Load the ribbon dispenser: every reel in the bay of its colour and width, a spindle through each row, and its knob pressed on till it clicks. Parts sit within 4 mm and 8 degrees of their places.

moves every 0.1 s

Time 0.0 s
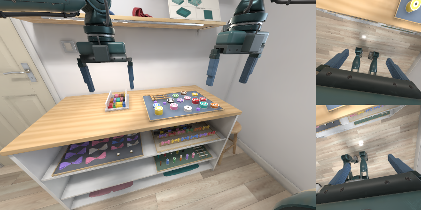C529 R556524325500600500597500523110e604488271 L466529326499600500597500522110e424489266 E487529

hold
B502500497
B506500490
B513500480
B520500469
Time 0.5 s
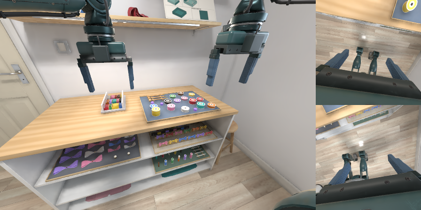C529 R556524325500600500597500523110e604488271 L466529326499600500597500522110e424489264 E487529

B526499460
B531499451
B535499443
B540498436
B544498431
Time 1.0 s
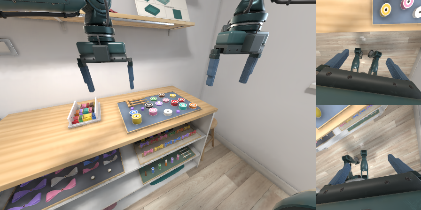C529 R556524325500600500597500523110e603488271 L466529326499600500597500522110e423489262 E487529

B547498426
B549497422
B550497421
B550497420
B549497421
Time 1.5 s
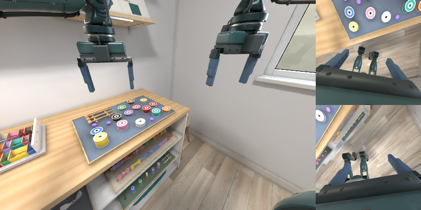C529 R556524325500600500597500523110e604488271 L466529326499600500597501522110e424489266 E487529

B549497422
B547497425
B544497430
B540498436
B536499442
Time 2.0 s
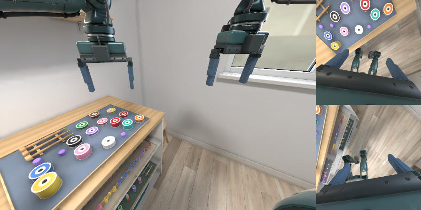C529 R556524325500600500597500523110e603488271 L466529326499600500597501522110e423489262 E487529

B531499451
B526499459
B520500469
B513500478
B507500489
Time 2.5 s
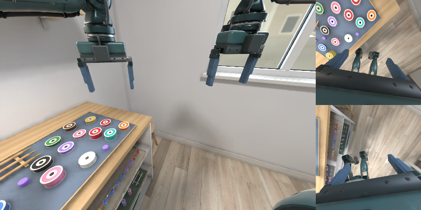C530 R556524325500600500597500523110e604488271 L466529326499600500597501522110e424489265 E487529

hold
hold
hold
hold
hold
E507501
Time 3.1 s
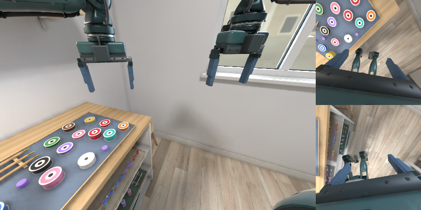C529 R556524325500600500597500523110e604488271 L466529326499600500597500522110e424489266 E487529

E528504
E560507
E593512
E621515
E637517
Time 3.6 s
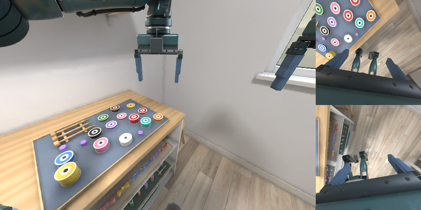C532 R592522295500600500598500482110e615487227 L511528333500600501598500481110e448487295 E511532

E641518
E632517
E611514
E579510
hold
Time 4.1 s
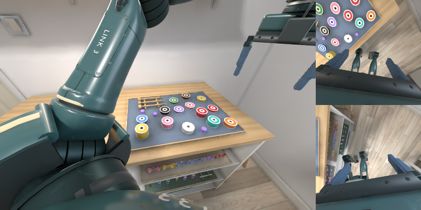C537 R617520235500600500571500430110e598485165 L570526311500600501571500430110e497485314 E545537

hold
hold
hold
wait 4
L499500501
L498499504499499499500
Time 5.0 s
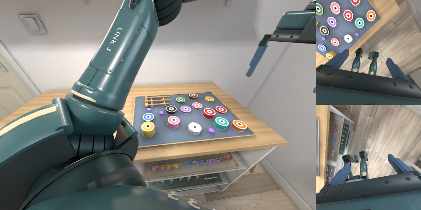C537 R618520227500600500567500425110e593485159 L576526307500600501566500425110e503485315 E549537

L497499508498497499500
L496499512497496498500
L494499515496495497500e490507515
L492499518496493497500e487510519
L490499522495492497500e485511520
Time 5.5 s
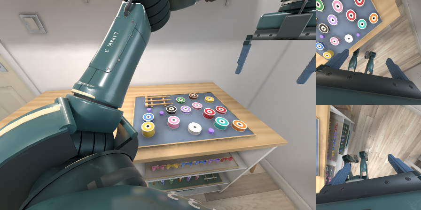C537 R618520227500600500567500425110e593485159 L572525315505600494573492432110e498488321 E549537

L488499525494491496500e481512521
L485500529493489495500e477514522
L482501532493488495500e475516523
L480502535493487495500e472519523
L477504536493485495500e470521522
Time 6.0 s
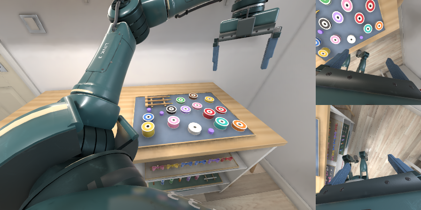C537 R618520227500600500567500425110e593485159 L563526332517597484585477452110e485496333 E549537

L473505539492484495500e466524521
L469507541492483495500e463526519
L465509542492481495500e460528516
L462511542492480495500e458529512
L457513542492479495500e454531508
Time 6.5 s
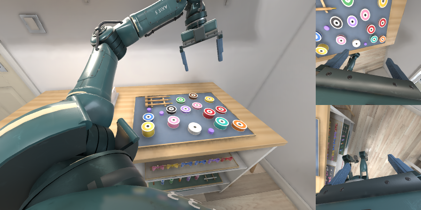C537 R618520227500600500567500425110e593485159 L544531354534592478592463488110e464511343 E549537

L453515541493478495500e454531504
L448517540493477496500e454532500
L444518537493476497500e453531494
L440519534493475497500e451530488
L438519529494475497500e453528484
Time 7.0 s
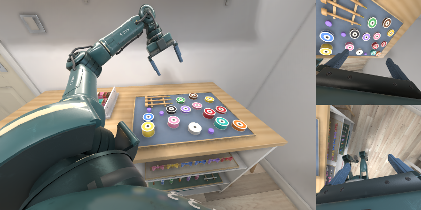C537 R618520227500600500567500425110e593485159 L514540374550586486584457534110e438528341 E549537

L435520526494474498500e454527479
L432520521494474499500
L430519516495474499500
L431517511496474500500
L431516507496474501500e464516465
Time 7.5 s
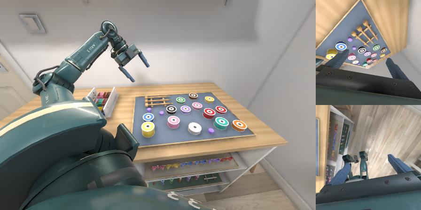C537 R618520227500600500567500425110e593485159 L477551382554584504555461573110e415541326 E549537

L431515502497475501500
L433512497497476502500
L437510493497477502500
L441508490498479502500e479503464
L444506488499480502500
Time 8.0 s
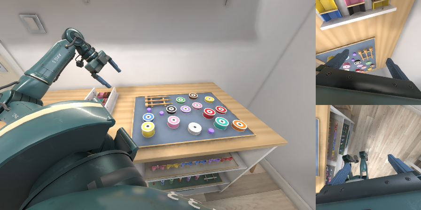C537 R618520227500600500567500425110e593485159 L445556380548585520523465591110e400546306 E549537

L449504486499481503500
L455503485499483503500
L459502485499485503500
L464501486499487502500
L470499487500489502500
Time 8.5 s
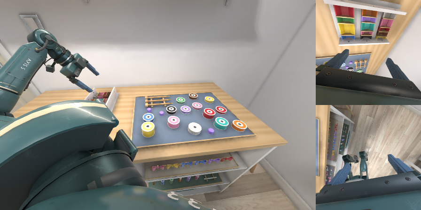C537 R618520227500600500567500425110e593485159 L419558371535588533494467594110e394547289 E549537

L477499489500491502500
L483499491500493501500
L488500494499495501500
L493500497499497501500
hold
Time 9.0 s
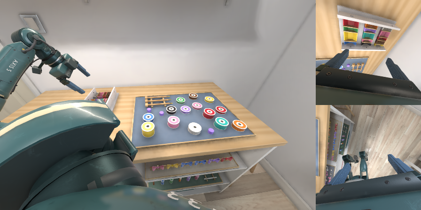C537 R618520227500600500567500425110e593485159 L412557367529589536485467593110e393546283 E549537

hold
L503500499500501500462
L512502496500504499500
L524504493499507497500
L537505490498511496500
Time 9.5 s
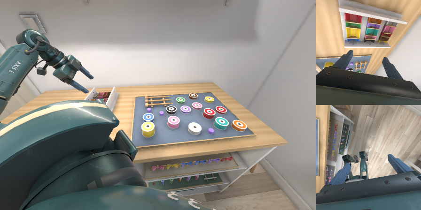C537 R618520227500600500567500425110e593485159 L420558365534588533491469595082e393547283 E549537

L547506487497515495500
L553507484496517495500
L555508483495517495500
L555509484495517495500e504505516
L555508484495517494500e506505521
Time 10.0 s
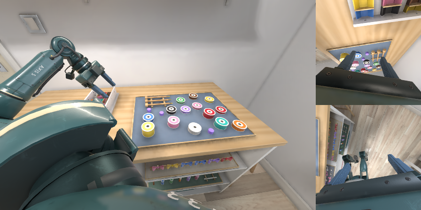C537 R618520227500600500567500425110e593485159 L449562357549586513518475595072e394549288 E549537

L555508484495517495500e506500522
L555508484494517496500e508497526
L555509484494517496500e510496529
L553509484494517496500e511495529
L553509484494517496500e515494533
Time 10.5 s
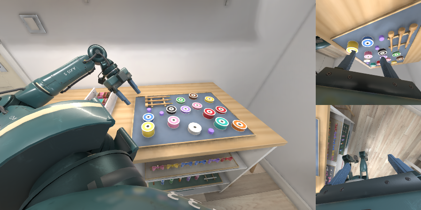C537 R618520227500600500567500425110e593485159 L478567348556582486546483587072e399548302 E549537

L554509484494517497500
L554509484494517497500
L553509485494516498500
L552510485494516498500
L552510485494516498500
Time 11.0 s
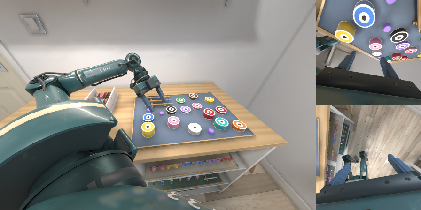C537 R618521227500600500567500425110e593485159 L507573340550577460571490570072e413542324 E549537

L551510486494516499500
L551511485493516499500
L552512485493515499500
L550513486494515500500
L546514487495514500500
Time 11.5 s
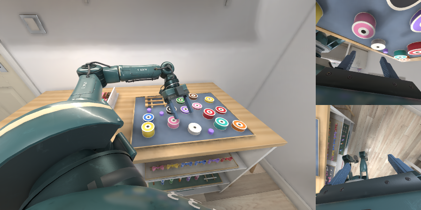C537 R618521227500600500567500425110e593485159 L535579332535570438588497547072e441538343 E549537

L540514488495513500500
Re500501500 L529514491496510500500e541502509
L519513495497506500500
L509507498499503500500
hold
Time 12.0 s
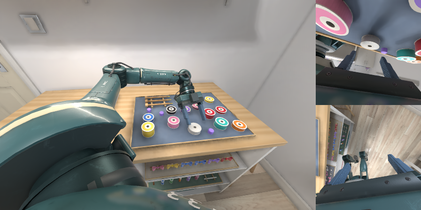C537 R618520227500600500567500425110e593485159 L546585329525567430594500534072e460539348 E549537

L500500500
hold
hold
L498507502
L497514503500499500500
L498518502
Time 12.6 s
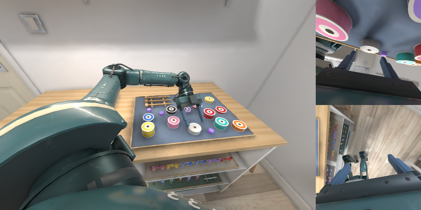C537 R618520227500600500567500425110e593485159 L545589329526567431594500535072e460540348 E549537

L500519501
L500516500
L500512500
L500508500
L500504500
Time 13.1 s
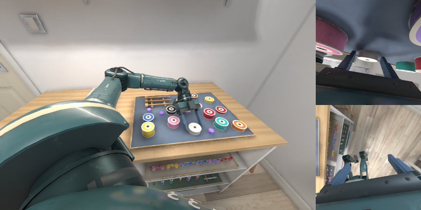C537 R618520227500600500567500425110e593485159 L545595330526567431594500535072e461543348 E549537

hold
L500501500500500500460
L500500500500500500460
L500500500500500500460
L500500500500500500460
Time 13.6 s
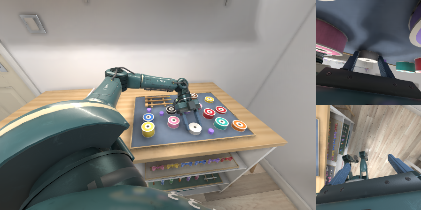C537 R618520227500600500567500425110e593485159 L545596330526567431594500535057e461543348 E549537

L500500500500500500490
L500500500500500500490
L500500500500500500490
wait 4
L496489501501499501500
L490479504503497501500
L480473510507494503500
L469472515510491505500
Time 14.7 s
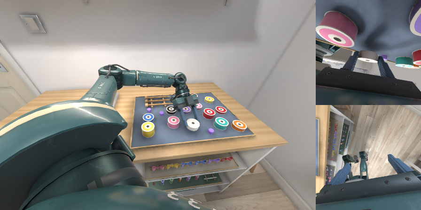C537 R618520227500600500567500425110e593485159 L541588332528571436592500540057e454540347 E549537

L460474518512489506500
L456479520512489507500
L454483522512488508500
L453486522512488508500
L452487522512488509500
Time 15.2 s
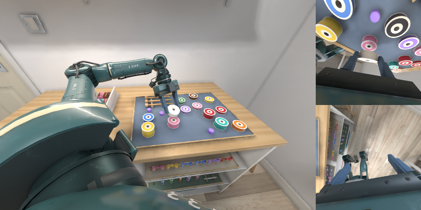C537 R618520227500600500567500425110e593485159 L520578341530585457582500557057e431537338 E549537

L452489522511488510500
L453491523511488510500
L452491523510488511500
L451492522509488511500
L451493523510488512500e485508485
